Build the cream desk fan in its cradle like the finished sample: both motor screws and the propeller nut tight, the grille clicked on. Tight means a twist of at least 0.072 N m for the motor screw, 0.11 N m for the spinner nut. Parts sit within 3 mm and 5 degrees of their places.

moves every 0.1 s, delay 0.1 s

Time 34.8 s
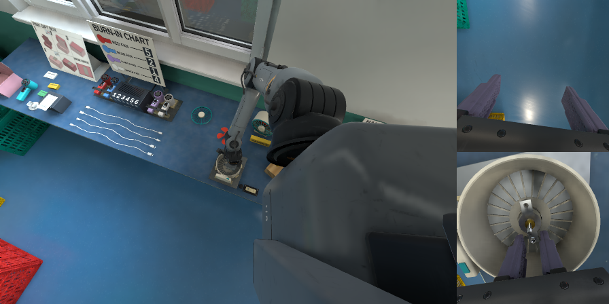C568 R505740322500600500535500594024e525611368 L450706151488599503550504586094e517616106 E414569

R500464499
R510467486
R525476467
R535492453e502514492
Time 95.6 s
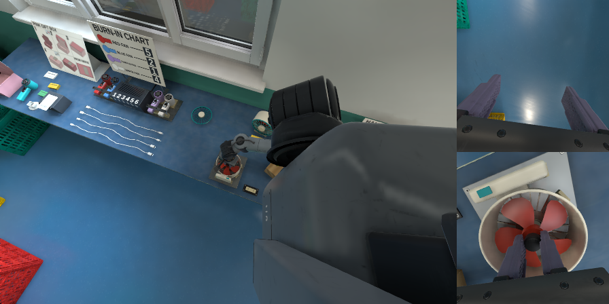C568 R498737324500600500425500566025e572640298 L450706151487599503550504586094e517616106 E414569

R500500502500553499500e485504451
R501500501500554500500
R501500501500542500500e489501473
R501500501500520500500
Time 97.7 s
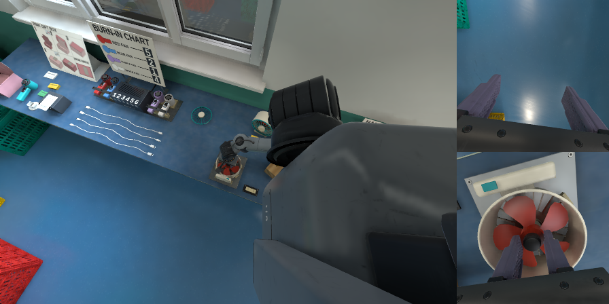C568 R498737324501600501402500518034e573638313 L450706151487599503550504586094e517616106 E414569

R500500499499444500500e492488552
R500500499499444500500
R500500500499444500500
R500500500499444500500
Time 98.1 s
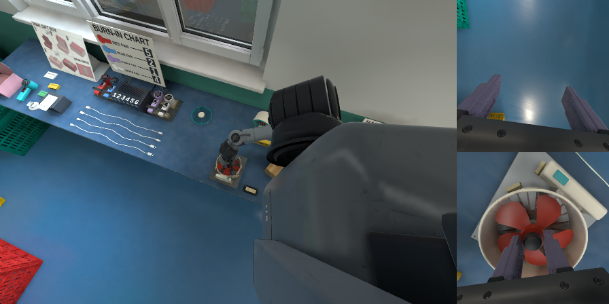C568 R499737324500600500422500437034e568632335 L450706151488599503550504586094e517616106 E414569

R500500500499444500500
R500499500499444500500
R499499500500444500500
R499500500500444500500
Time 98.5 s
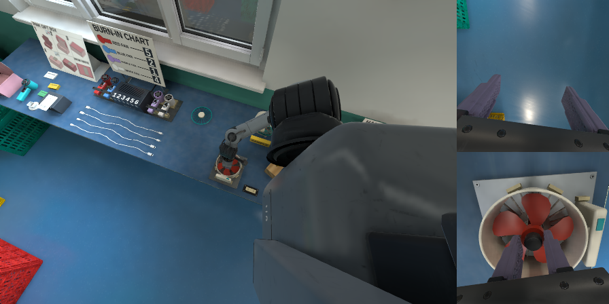C568 R498737324500600500498500400034e559625351 L450706151487599503550504586094e517616106 E414569

R500500499499444500500
R500500500499444499500
R500500500500444500500
R500500500500444500500
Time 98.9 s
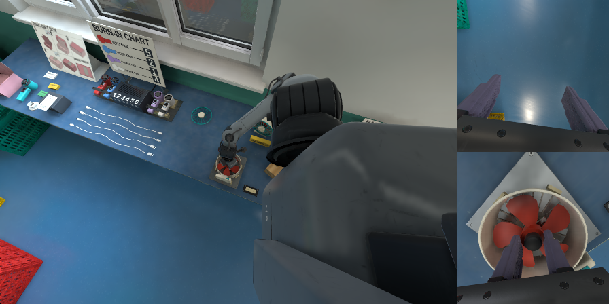C568 R498737324500600500574500433034e548620360 L450706151487599503550504586094e517616106 E414569

R501500500500444500500
R499500500499444500500
R500500500499444500500
R500500500500448500500
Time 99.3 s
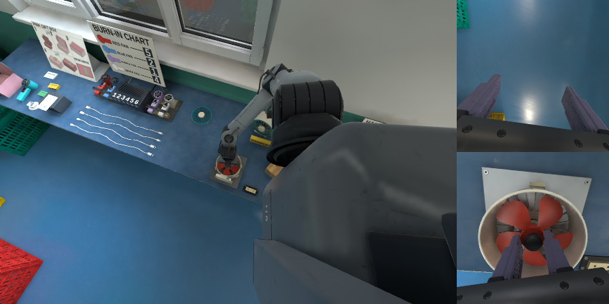C568 R498737324501600500599499513034e541616364 L450706151487599503550504586094e517616106 E414569

R500500500500467500500
R500500500
hold
hold
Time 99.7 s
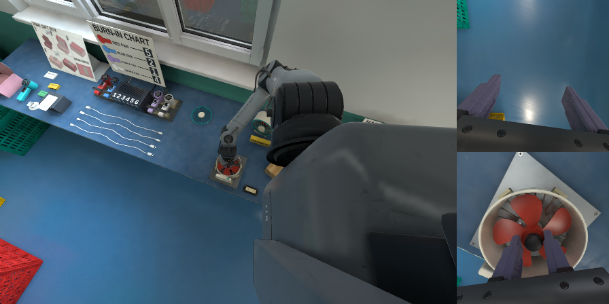C568 R499737324501600500591499541034e538615365 L450706151488599503550504586094e517616106 E414569

R500500500500500500466
hold
hold
hold
hold
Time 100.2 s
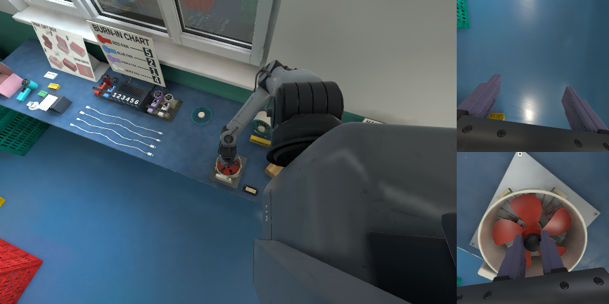C568 R499737324501600500591499541024e538615365 L450706151488599503550504586094e517616106 E414569

hold
R500500500500504500500
R500500500500524500500
R500500500500544500500
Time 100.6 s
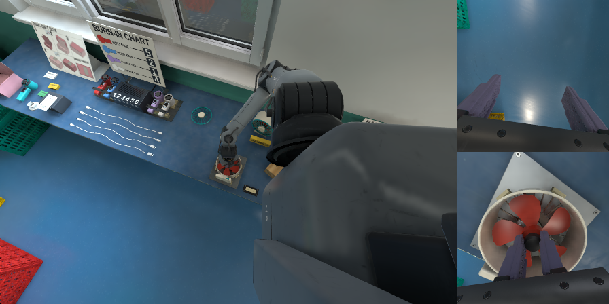C568 R499737324501600500597499526024e540615365 L450706151487599503550504586094e517616106 E414569

R500500500501553500500
R500500499501554500500
R500500500500555500500
R500500500500555500500
